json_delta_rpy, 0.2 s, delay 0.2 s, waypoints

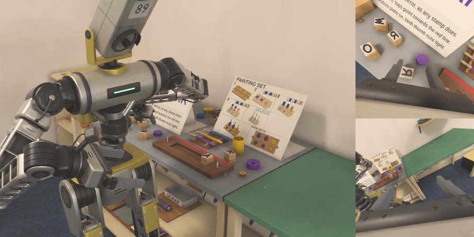R 388 -172 1141, 10 92 -38, 97 -18 -18, 110. L -328 391 889, -29 56 -77, 89 46 0, 60. Base. Camera 1064 -587 1579, -71 60 -37, 64 77 0

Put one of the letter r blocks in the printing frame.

{"right": {"position": {"x": 0.4, "y": -0.1, "z": -0.3}}, "left": {"position": {"x": -4.6, "y": -16.6, "z": -16.0}, "rotation": {"roll": 0.2, "pitch": 0.4, "yaw": -0.3}}, "base": {"forward": -0.9, "left": 0.0, "turn_left": 0.0}}
